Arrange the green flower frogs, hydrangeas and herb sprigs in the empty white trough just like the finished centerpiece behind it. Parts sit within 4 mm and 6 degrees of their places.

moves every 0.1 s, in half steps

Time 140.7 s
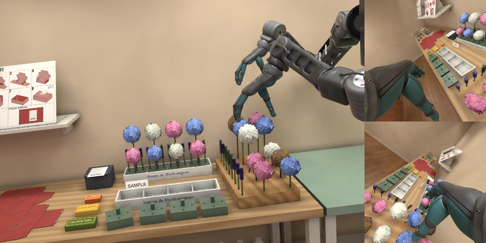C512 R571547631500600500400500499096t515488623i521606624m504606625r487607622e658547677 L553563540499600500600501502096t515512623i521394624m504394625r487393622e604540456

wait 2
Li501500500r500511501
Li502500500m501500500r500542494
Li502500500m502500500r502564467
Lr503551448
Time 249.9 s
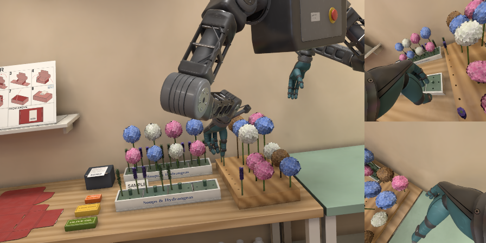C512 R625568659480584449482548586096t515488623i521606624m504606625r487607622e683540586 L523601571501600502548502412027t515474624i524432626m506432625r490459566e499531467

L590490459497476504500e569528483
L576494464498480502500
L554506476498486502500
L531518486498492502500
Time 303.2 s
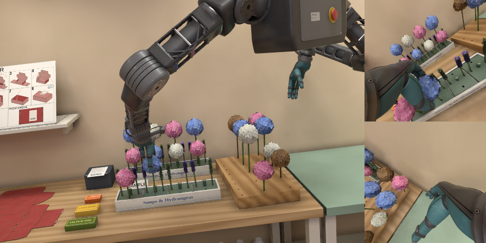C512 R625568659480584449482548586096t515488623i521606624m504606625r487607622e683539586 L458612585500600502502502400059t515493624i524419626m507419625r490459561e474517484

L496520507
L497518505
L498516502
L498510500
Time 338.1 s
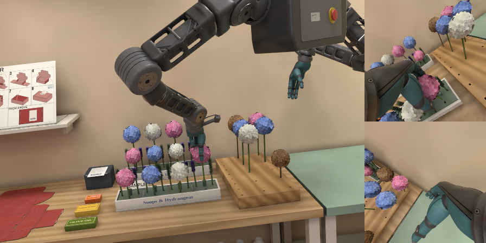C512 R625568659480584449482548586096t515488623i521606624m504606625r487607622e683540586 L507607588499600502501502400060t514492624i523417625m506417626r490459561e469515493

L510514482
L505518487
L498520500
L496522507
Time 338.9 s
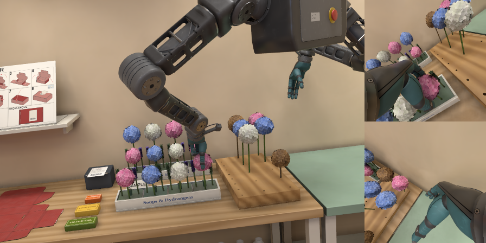C512 R625568659480584449482548586096t515488623i521606624m504606625r487607622e683540586 L507615587499600501501501400059t514491624i523417625m506418626r490459561e471519494

hold
L500500500
hold
L500502500
L498514500
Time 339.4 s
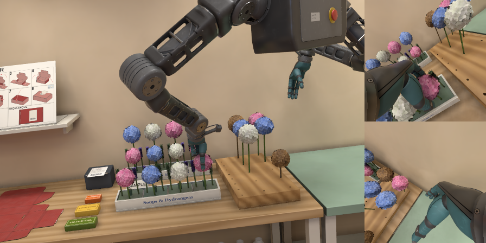C512 R625568659480584449482548586096t515488623i521606624m504606625r487607622e683540586 L507616588499600502501502400059t514491624i523417625m506418626r490459561e472519494

L498526502
L496530501
L496528501
L498518500t501495500i500503500
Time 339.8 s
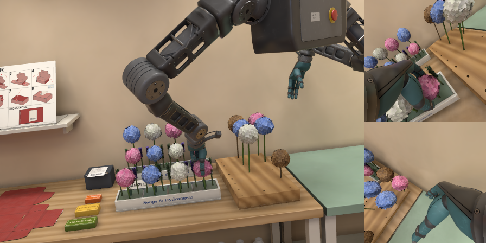C512 R625568659480584449482548586096t515488623i521606624m504606625r487607622e683540586 L507622588500600501501501400059t515491624i523417625m506418626r490459561e473522495

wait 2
Li500504500m500502499
Lt500497500i500503500
Lt500499500i500501500m500501500
Lt500501500i500498500m500498501
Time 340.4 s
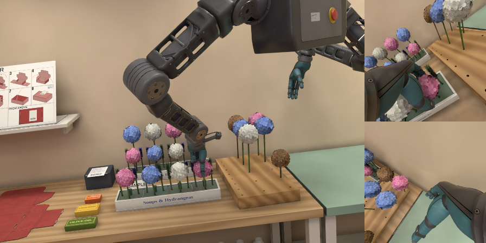C512 R625568659480584449482548586096t515488623i521606624m504606625r487607622e683540586 L507622588499600502501502400058t515491624i524417625m506418625r490459561e473523495

Lt500503500i500496500m500496501
Lt500505500i500494500m500494500
Lt500516500i500484500m500483499r500500502
Li500488501m500484500r500501504
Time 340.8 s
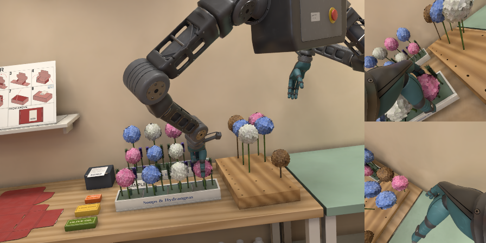C512 R625568659480584449482548586096t515488623i521606624m504606625r487607622e683540586 L507622587499600502501502400082t515502625i524405626m506406626r490459562e473523495

Li500490500m500488500r500502505
Lr500500504
Lm500499499r500500504
Lr500499503
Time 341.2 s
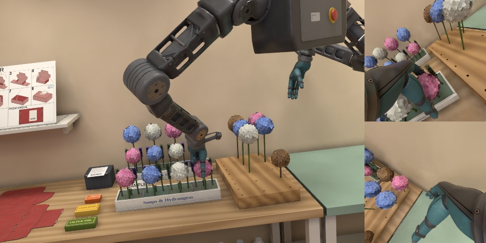C512 R625568659480584449482548586096t515488623i521606624m504606625r487607622e683540586 L507622587499600502501502400094t515508624i524399626m506399625r490460567e474523495

Lr500499503
hold
L500498502r500499501
L500494502
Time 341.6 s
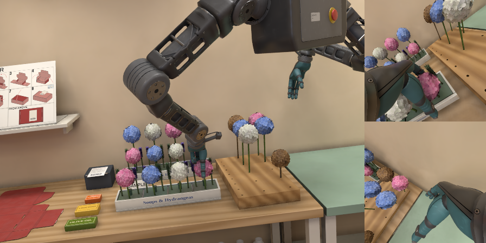C512 R625568659480584449482548586096t515488623i521606624m504606625r487607622e683540586 L507622588499600502501502400094t515508624i524399626m506399625r490460568e474523495

L500474502r500500499
L502454502500500498500e483472495
L509450508500494498500r500500499e486478497
L520452514500488500500r500500499
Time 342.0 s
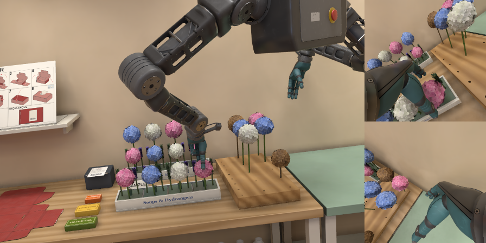C512 R625568659480584449482548586096t515488623i521606624m504606625r487607622e683540586 L507614588500600502503502400094t515508624i524399626m506399625r490460567e471519494

L539448528498480500500r500500499
L551440543498472500500
L561436555500468500500
L564436559500468500500e524546564
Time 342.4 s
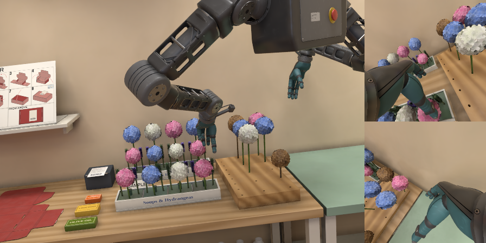C512 R625568659481584449482548586096t515488623i521606624m504606625r487607622e683540586 L519600598500600502525502403094t515508624i524399626m506399625r490460566e474524500

L566442566500468500500e533552582
L565450574500466502500e545556594
L566460576500466502500e559556603
L566462580500466502500
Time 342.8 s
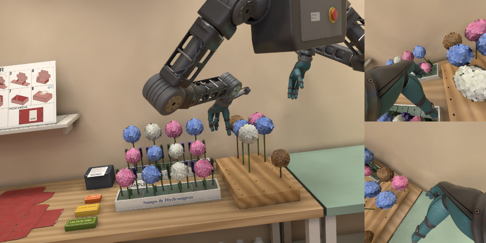C512 R625568659481584449482548586096t515488623i521606624m504606625r487607622e683539586 L531591612500600502546502411094t515508624i524399626m506399625r490460566e483536519

L563466582498466500500
L565468582498466500500
L566470580500466500500e589518605
L566470578500468502500e590506599
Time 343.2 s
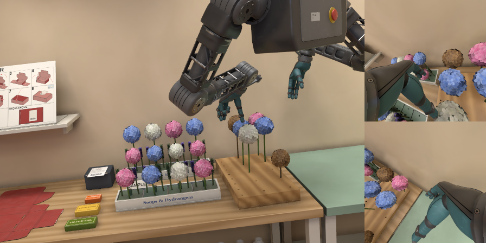C512 R625568659481584449482548586096t515488623i521606624m504606625r487607622e683540586 L547583631500600501569501428094t515508624i524399626m506399625r490460566e501543541

L559470571500470502500e587496587
L554478558500476500500e569484575
L535496540502484500500e536478556
L518512522502490500500e511478537
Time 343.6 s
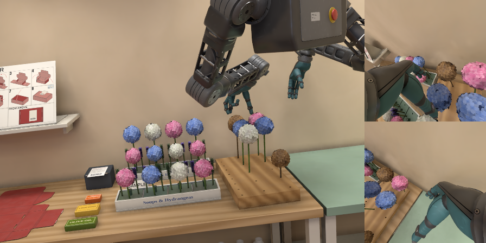C512 R625568659481584449482548586096t515488623i521606624m504606625r487607622e683539586 L557580642499600501580501440094t515508624i524399626m506399625r490460566e515540558

L509512508e500488518
L504504503
hold
hold
L496526499e489492504
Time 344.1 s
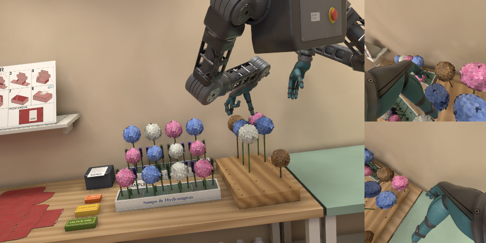C512 R625568659480584449482548586096t515488623i521606624m504606625r487607622e683540586 L557581643499600501580501440094t515508624i524399626m506399625r490460566e515539560

L493554496498500500500e487492502
L491564496e495502495
L496560497e506510491
L498556498e510510492
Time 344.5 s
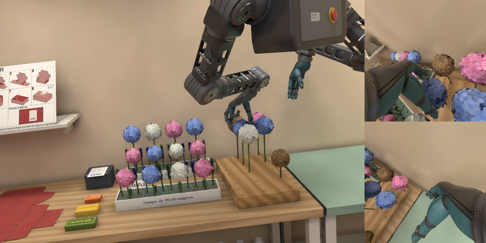C512 R625568659480584449482548586096t515488623i521606624m504606625r487607622e683540586 L556593642499600500580500440094t515508624i524399626m506399625r490460566e514539560

L500548500
L500528500
L500510500
hold
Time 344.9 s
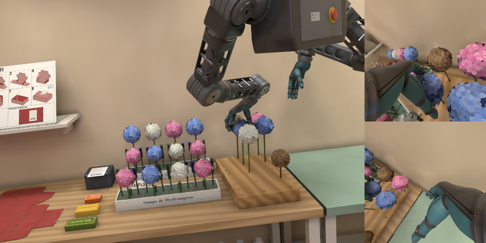C512 R625568659480584449482548586096t515488623i521606624m504606625r487607622e683539586 L556600642499600500580501440094t515508624i524399626m506399625r490460566e516540559

hold
hold
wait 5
Lt500491500i500508499m500510500
Lt500488500i500511499m500513500
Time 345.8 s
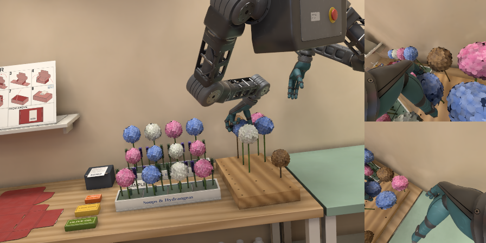C512 R625568659480584449482548586096t515488623i521606624m504606625r487607622e683539586 L556600642500600500580500440084t515503625i524405626m506404625r490460566e516540559

Lt500489499i500510499m500512500
Lt500504500m500505500
Lt500487501i499506501m500505500r500500499
Lt501468499i499515501m500512499r500500497
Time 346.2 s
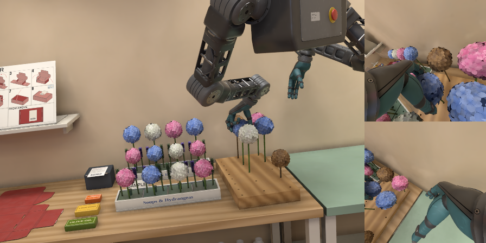C512 R625568659480584449482548586096t515488623i521606624m504606625r487607622e683539586 L556600642500600500580500440074t515500625i524410625m506412625r490460565e516540559

Lt503450492i498523499m499520496
Lt504452492i498525498m499522496r500500497
L500492500t504454490i498527496m500524494r500500497
L500472500t504458491i498526497m500522495
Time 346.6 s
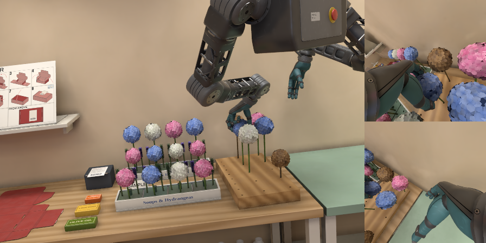C512 R625568659480584449482548586096t515488623i521606624m504606625r487607622e683539586 L556599642500600500580500440062t515492625i523414625m506416625r490460561e516540559

L500454500t503464493i499520498m500517496r500500497
L500444502t502474496i499514499m499511498r500499497
L496444499t501485499i500508500m499506499
L491452496t500495500i501504500m500502500r500499497e481488504
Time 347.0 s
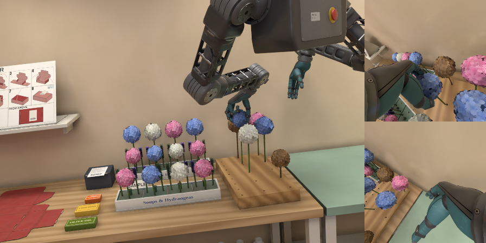C512 R625568659480584449482548586096t515488623i521606624m504606625r487607622e683539586 L555587642500600500580500440057t515488625i523416625m506418625r490459558e514538559

L483464493t499500500i501501500m500499500e475490501
L474472489t500502500i501500500m500498500r500499498
L472480488t500496499i500506499m500504500
L485490493t500497499i500506500m500504500r500499501
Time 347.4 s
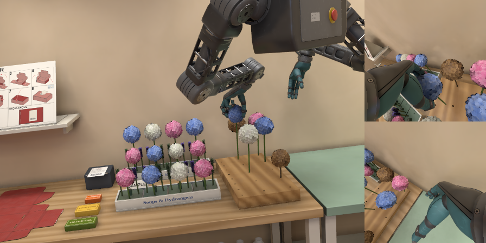C512 R625568659480584449482548586096t515488623i521606624m504606625r487607622e683540586 L551582640500600500580501440060t515491625i524416625m506417625r490458556e508537558

Lt500497500i500505500m500503500r500500503
Lt500497500i499503500m500501500r500501504
Lt501497500m500500501r500501504
L488500498t501497500m500499500r500501503
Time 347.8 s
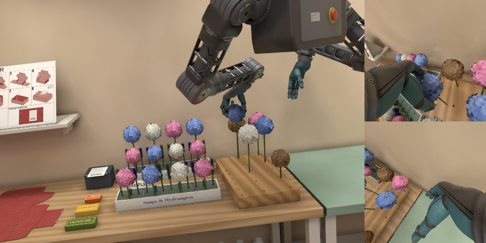C512 R625568659480584449482548586096t515488623i521606624m504606625r487607622e683540586 L550582640500600500580500440060t514492624i524417625m506418625r490458560e508537558

L459496490i500502500r500501503
L426494481500500498500t500497500
L407494475502500498500t500498500m500501500r500500502e430488450
L399496474e427484445
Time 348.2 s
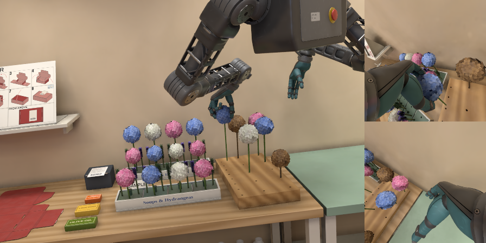C512 R625568659480584449482548586096t515488623i521606624m504606625r487607622e683540586 L534581636500600501580501440061t515493624i524417625m506418625r490459563e498536551

L397496474r500500501e432482442
L397498474500500498500e437480439
L397498474502500498500r500501501e441476437
L397498474
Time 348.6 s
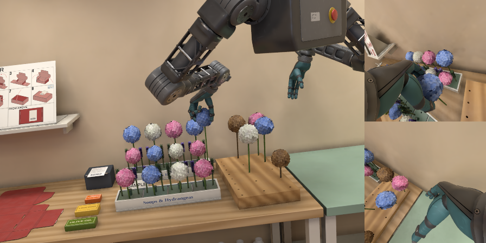C512 R625568659480584449482548586096t515488623i521606624m504606625r487607622e683540586 L512580630501600502580501440062t515494624i524417625m506418625r490460564e484531538

L397498474502500500500r500500501
L397498474t501497500
L397498474502500500500e461468439
L397500474502500498500e465466442
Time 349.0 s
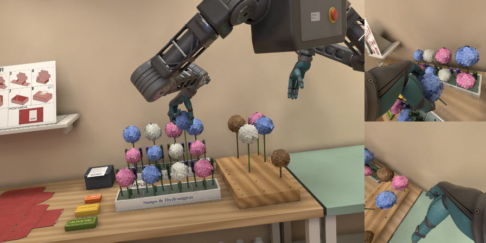C512 R625568659480584449482548586096t515488623i521606624m504606625r487607622e683539586 L490580624501600503580501440062t515494624i524417625m506418625r490460565e475526524

L395502473e470468445
L397502474e475470450
L397500476502500500500e478470455
L397502476e482470458
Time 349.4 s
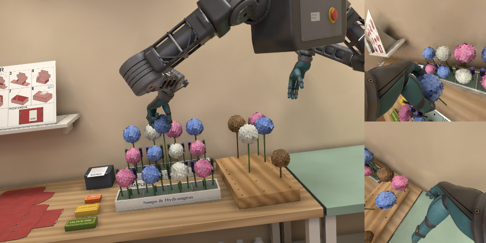C512 R625568659480584449482548586096t515488623i521606624m504606625r487607622e683540586 L471580619502600504580501440062t515494624i524417625m506418625r490460565e469519514

L397502474502500498500e485472462
L397502476e486474467
L395504473502498498500e489476473
L401504476
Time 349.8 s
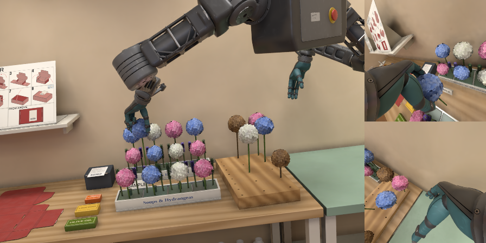C512 R625568659480584449482548586096t515488623i521606624m504606625r487607622e683540586 L445581613503600505580501440062t515494624i524416625m506418625r490460565e466513507

L412502479502500500500
L430508482
L456518487
L478520496
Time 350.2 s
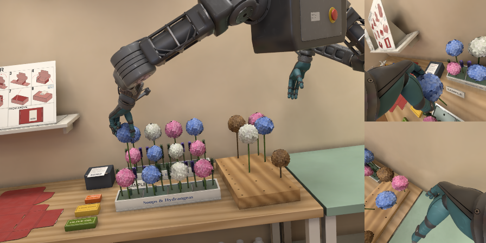C512 R625568659480584449482548586096t515488623i521606624m504606625r487607622e683539586 L433584610503600506580501440062t515494624i524416625m506418625r490460565e465511505

L494512499
L498504500
hold
hold
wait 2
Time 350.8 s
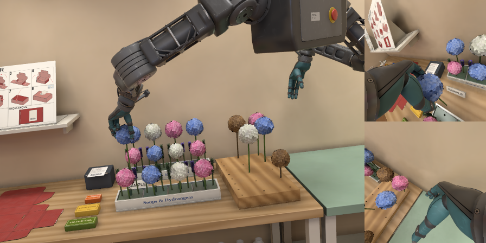C512 R625568659480584449482548586096t515488623i521606624m504606625r487607622e683539586 L432585610503600506580502440062t515494624i524416625m506418625r490460565e466512505

hold
L502500500
hold
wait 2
L503500474
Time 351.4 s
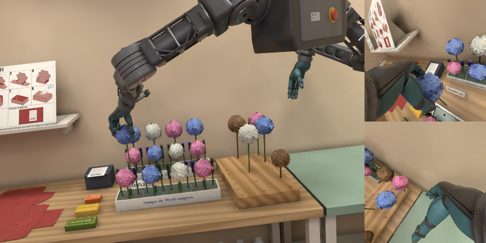C512 R625568659480584449482548586096t515488623i521606624m504606625r487607622e683539586 L432585610503600506580502440062t515494624i524416625m506418625r490460565e466512505

L503502452
L500506447
L501508464
L498516479
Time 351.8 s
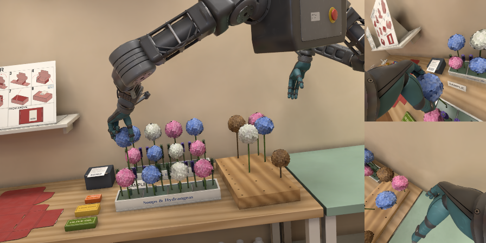C512 R625568659480584449482548586096t515488623i521606624m504606625r487607622e683539586 L433585602502600506580502440062t515495624i524416625m506418625r490460565e466510497

L497520495
L495520503
L496520501
L496518499
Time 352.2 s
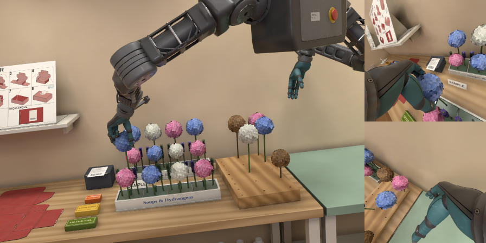C512 R625568659480584449482548586096t515488623i521606624m504606625r487607622e683539586 L432590600503600506580502440062t515495624i524416625m506418625r490460565e466511497

L498516500
L498510500
hold
hold
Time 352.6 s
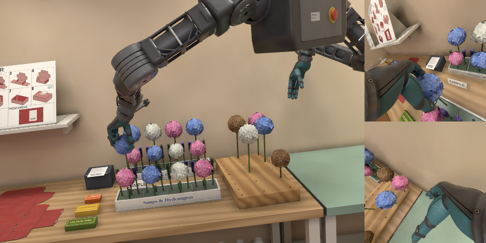C512 R625568659480584449482548586096t515488623i521606624m504606625r487607622e683539586 L432592600503600506580501440062t515495624i524416625m506418625r490460565e467512498

L498512502500500498500
L495526503
L495534503500500498500e501508515
L496530501
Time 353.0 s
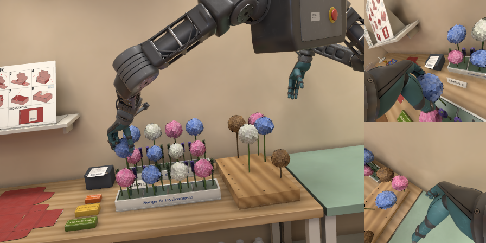C512 R625568659480584449482548586096t515488623i521606624m504606625r487607622e683539586 L431596601504600506580501440062t515495624i524416625m506418625r490460565e467514500

L496516501
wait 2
L500500500
Lt500497500i500502500
Lt500499500i500501500m501500500
Lt500501500i500499500m500499500
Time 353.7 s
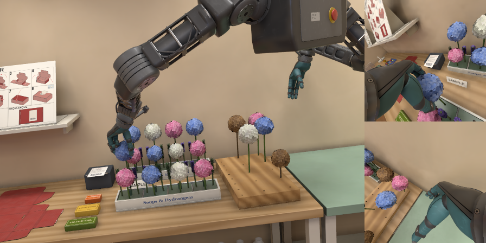C512 R625568659480584449482548586096t515488623i521606624m504606625r487607622e683540586 L430599601504600506580500440063t515495624i524416625m506418625r490460565e467514501

Lt500503500i500497500m500496500
Lt500505500i500495500m500494500
Lt500515499i500483500m500482500r500500501
Lt500512500i499486500
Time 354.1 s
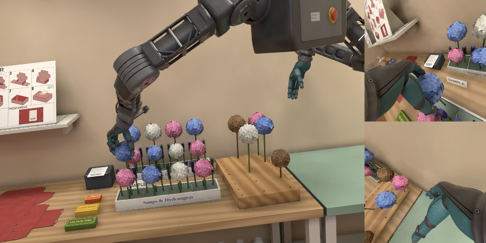C512 R625568659480584449482548586096t515488623i521606624m504606625r487607622e683540586 L430599601504600506580501440086t515506624i525403626m506405626r490460565e467514501

Lt500506500
hold
Li500499500
hold
hold
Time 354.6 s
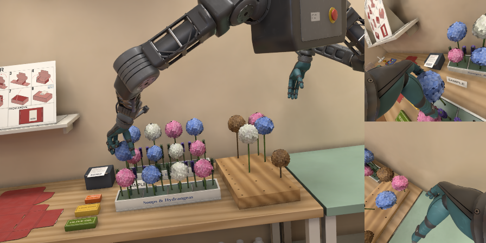C512 R625568659480584449482548586096t515488623i521606624m504606625r487607622e683540586 L430599601504600506580501440094t515508624i524398625m506399625r490460566e467514501

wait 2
L500494500
L500474498
L500452498
L509448504500502500500
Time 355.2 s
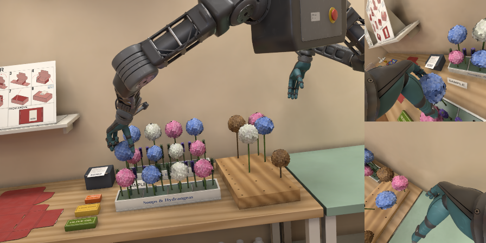C512 R625568659480584449482548586096t515488623i521606624m504606625r487607622e683540586 L431595600504600506580501440094t515508624i524398625m506399625r490460566e467512499

L526454511500504500500
L551456522500506500500
L568452528498508500500
L582456528498508502500
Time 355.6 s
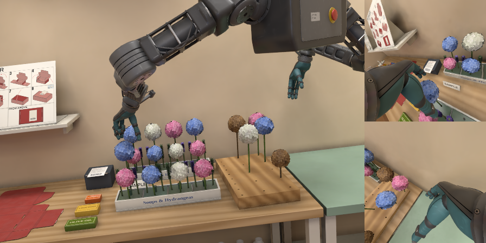C512 R625568659480584449482548586096t515488623i521606624m504606625r487607622e683540586 L440584604504600506578501437094t515508624i524398625m506399625r490460566e466510498

L591466526498508502500e498500510
L600480520500508500500e500504512
L605488517500510500500
L612498512498510502500
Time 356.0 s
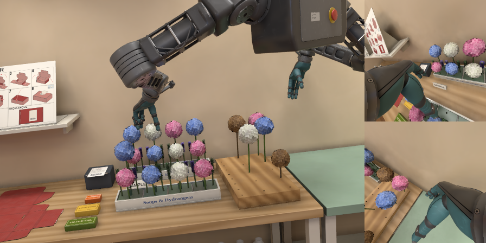C512 R625568659480584449482548586096t515488623i521606624m504606625r487607622e683540586 L461578609503600505573501432094t515508624i524398625m506399625r490460566e466511500

L614502510498510502500
L613504508500510502500
L611504508500510502500
L613506508498510500500e515532536
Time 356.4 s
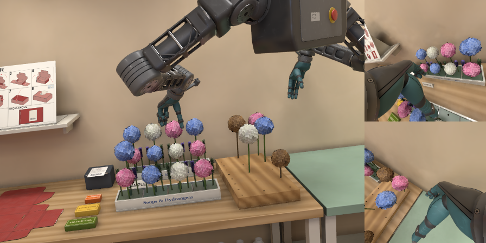C512 R625568659481584449482548586096t515488623i521606624m504606625r487607622e683540586 L485579611501600504568502427094t515508624i524398625m506399625r490460566e469518505

L613504508498510500500e518532542
L611502508498510502500e524536545
L613502508498508502500e529540549
L612502510498508500500e532540553
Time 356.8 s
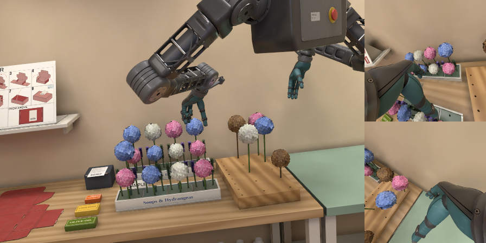C512 R625568659481584449482548586096t515488623i521606624m504606625r487607622e683539586 L509579613501600503563502423094t515508624i524398625m506399625r490460566e474526515

L612500510498510500500e538538556
L610498510500510502500e543538560
L610498512500510502500e549536563
L612498512498510502500e555536564
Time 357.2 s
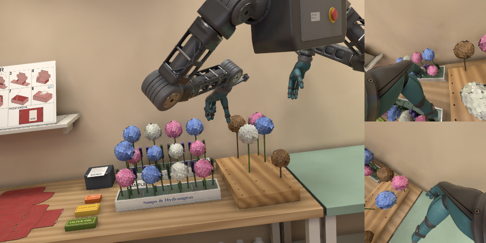C512 R625568659481584449482548586096t515488623i521606624m504606625r487607622e683540586 L530579614500600502559502419094t515508624i524398625m506399625r490460566e483534527

L609496514498510500500e559532563
L600498512498508500500e558526556
L584500510500506502500e551518549
L560510508500506500500
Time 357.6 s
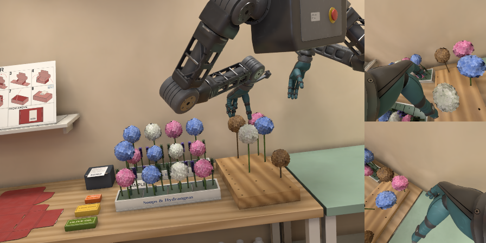C512 R625568659481584449482548586096t515488623i521606624m504606625r487607622e683539586 L553579617500600501553501415094t515508624i524398625m506399625r490460566e495540540

L534518505500504500500
L512514502
L504506501
hold
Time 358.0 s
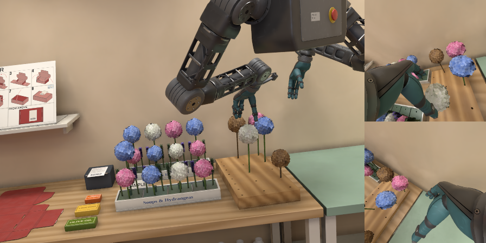C512 R625568659480584449482548586096t515488623i521606624m504606625r487607622e683539586 L559582618499600501551501414094t515508624i524398625m506399625r490460566e498541542

hold
L498526500
L496552499
L496562497
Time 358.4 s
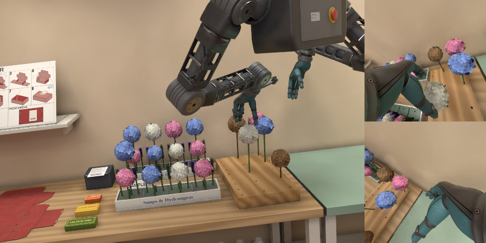C512 R625568659480584449482548586096t515488623i521606624m504606625r487607622e683539586 L559587618499600501551501414094t515508624i524398625m506399625r490460566e499542540

L498558500e504506491
L498556500e505506495
L500548500e505506495
L500530500498500498500
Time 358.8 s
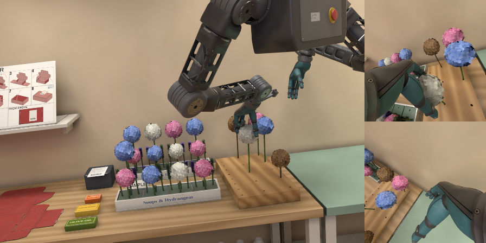C512 R625568659480584449482548586096t515488623i521606624m504606625r487607622e683540586 L559599618499600501551501414094t515508624i524398625m506399625r490460566e500544538

hold
L500502500500500500500
L502502498r500500502
hold
